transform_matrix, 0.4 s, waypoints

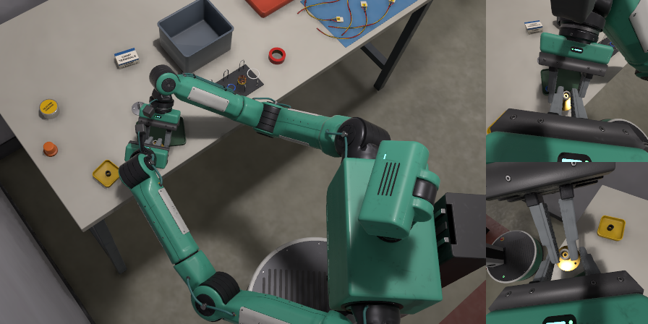R 621 -319 94, 10 63 -77, 99 -14 1, 49. L 621 -316 133, -9 -74 -67, -99 13 -1, 15. Camera 450 397 1596, -5 -42 -91, -100 -4 8
right matrix: 0.105 0.990 0.097 0.621 0.760 -0.143 0.634 -0.319 0.641 0.007 -0.768 0.094; gripper: 0.049
left matrix: -0.092 -0.991 -0.095 0.621 -0.662 0.132 -0.738 -0.316 0.744 -0.005 -0.668 0.133; gripper: 0.015

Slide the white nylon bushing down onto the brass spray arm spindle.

right matrix: 0.105 0.990 0.098 0.621 0.760 -0.143 0.634 -0.319 0.642 0.008 -0.767 0.095; gripper: 0.039
left matrix: -0.091 -0.992 -0.093 0.620 -0.661 0.130 -0.739 -0.316 0.745 -0.005 -0.667 0.108; gripper: 0.000
